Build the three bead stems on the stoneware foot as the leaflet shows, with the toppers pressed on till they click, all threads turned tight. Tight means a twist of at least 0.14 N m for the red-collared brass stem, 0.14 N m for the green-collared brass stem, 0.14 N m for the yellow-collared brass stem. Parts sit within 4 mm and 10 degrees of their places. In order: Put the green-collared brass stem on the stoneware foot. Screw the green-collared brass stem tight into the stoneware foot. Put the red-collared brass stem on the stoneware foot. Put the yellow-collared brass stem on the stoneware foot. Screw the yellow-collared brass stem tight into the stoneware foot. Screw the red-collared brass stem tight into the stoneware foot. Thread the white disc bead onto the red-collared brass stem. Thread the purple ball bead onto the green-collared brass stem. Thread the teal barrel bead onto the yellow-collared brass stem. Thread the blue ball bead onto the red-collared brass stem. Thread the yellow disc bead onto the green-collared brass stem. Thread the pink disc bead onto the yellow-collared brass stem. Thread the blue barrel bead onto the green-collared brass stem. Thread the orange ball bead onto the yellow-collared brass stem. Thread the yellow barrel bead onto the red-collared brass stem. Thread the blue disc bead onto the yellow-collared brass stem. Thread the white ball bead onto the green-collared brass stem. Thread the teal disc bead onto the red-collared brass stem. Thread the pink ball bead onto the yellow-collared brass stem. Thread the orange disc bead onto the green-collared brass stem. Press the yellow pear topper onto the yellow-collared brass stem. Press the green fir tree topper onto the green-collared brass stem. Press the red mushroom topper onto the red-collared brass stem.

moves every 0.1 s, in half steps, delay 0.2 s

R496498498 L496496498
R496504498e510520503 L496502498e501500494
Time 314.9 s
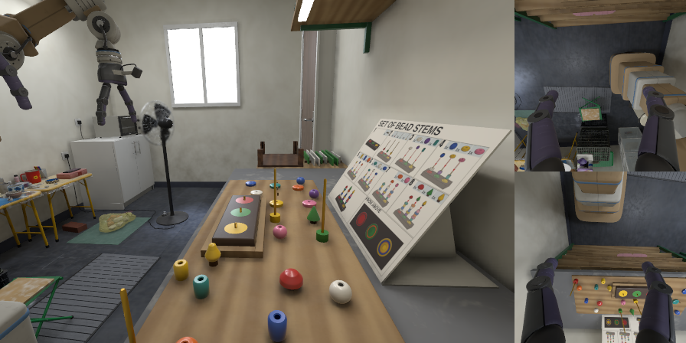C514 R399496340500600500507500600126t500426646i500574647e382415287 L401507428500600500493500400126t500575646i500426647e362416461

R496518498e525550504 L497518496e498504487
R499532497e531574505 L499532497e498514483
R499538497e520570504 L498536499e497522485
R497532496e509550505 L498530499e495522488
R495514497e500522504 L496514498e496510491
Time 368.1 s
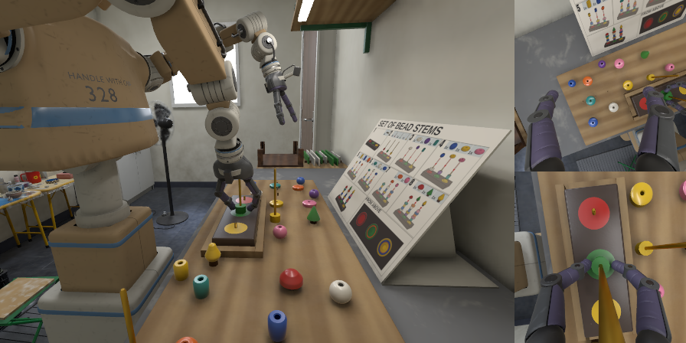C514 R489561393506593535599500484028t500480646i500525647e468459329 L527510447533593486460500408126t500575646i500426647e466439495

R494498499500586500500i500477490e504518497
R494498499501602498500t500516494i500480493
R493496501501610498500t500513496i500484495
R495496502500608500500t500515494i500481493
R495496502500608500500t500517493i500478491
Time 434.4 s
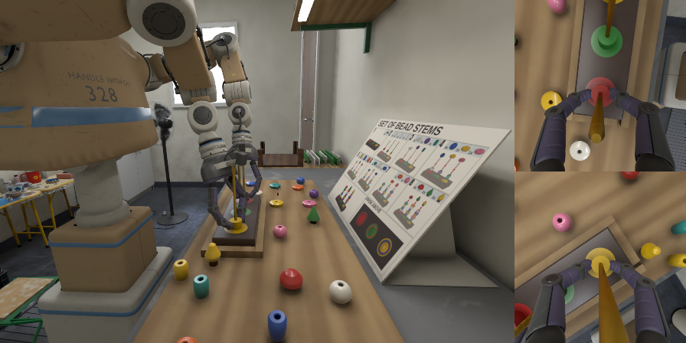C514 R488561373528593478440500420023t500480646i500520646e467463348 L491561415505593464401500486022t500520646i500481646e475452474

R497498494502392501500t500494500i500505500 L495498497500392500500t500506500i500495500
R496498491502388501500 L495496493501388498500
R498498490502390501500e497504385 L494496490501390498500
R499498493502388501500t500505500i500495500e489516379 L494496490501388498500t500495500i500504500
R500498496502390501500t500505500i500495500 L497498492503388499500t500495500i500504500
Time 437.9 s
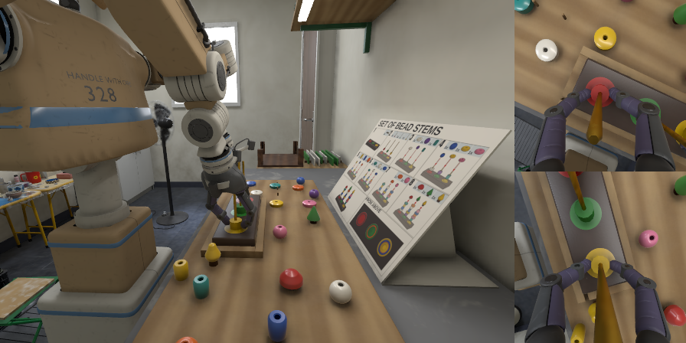C514 R488561371512593534594500466025t500479646i500521647e465459309 L490561414532594515543500410025t500521647i500479647e473465446

Rt500518493i500473488 Lt500479491i500529486
R497498501500504500500t500520491i500471486 L497496501500504500500
R495496502500522500500t500521491i500471486 L496496503500522500500t500480491i500528487
R495496502498546499500 L497496505500546500500
R494498503498574499500 L496496507500576500500
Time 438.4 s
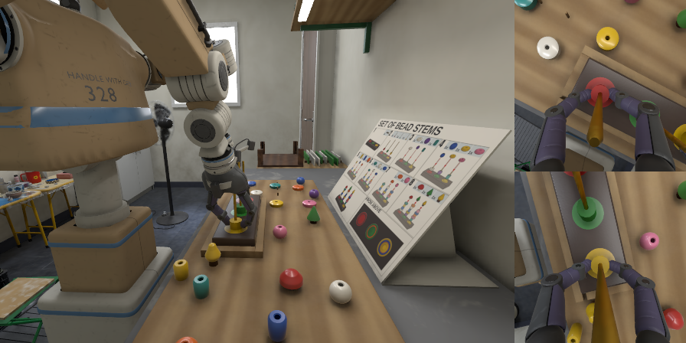C514 R488561371512593534594500466021t500481646i500518646e465459308 L490562414532594515543500410021t500519646i500481646e473465445

R493498505498598499500 L497496510500598500500
R493496505500608500500e517502575 L497496510500608500500
R495496506500612500500 L499498511500612500500
R496498507500612500500 L500496509499612502500
R496496507498612499500 L501496507499612502500e501506602
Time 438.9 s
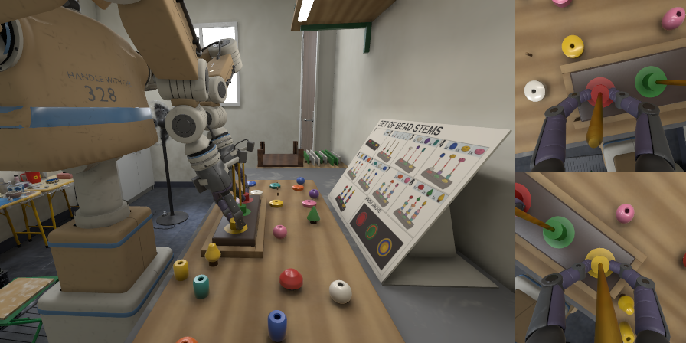C514 R488561372532593516543500410021t500481646i500518646e467460317 L490562414534593489467500406021t500519646i500481646e476460459

R499496506498614499500 L503498508499614502500
R499498506498608499500 L503496506498608499500
R498496504501590498500e489506569 L501498503498590499500e496478503
R499496502501562498500t500515494i500477491 L501498503499560502500t500485494i500521491e493442449
R498496499500512500500t500505498i500492497 L498496504500512500500t500495499i500508498
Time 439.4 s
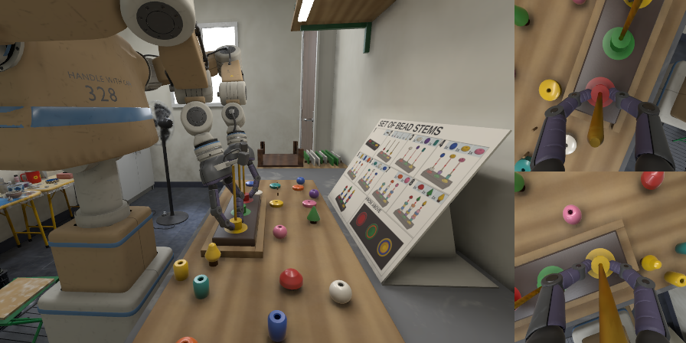C514 R488562372530593481449499414021t500481646i500519646e468464342 L491562415509593465403500475021t500519645i500481646e476460480

R496496498500466500500t500499500i500501500 L496496503501468498500t500502500i500499500e499496502
R496498495500426500500t500497500i500503500 L493498501502426501500t500503500i500497500e507538526
R496498495500402500500t500496500i500505500e508470434 L494498499502400501500t500505500i500496500e509552514
R497498492502390501500t500493500i500506500 L495496497500390500500t500506500i500495500
R498496490502390501500t500495500i500505500 L495496493501390498500t500504500
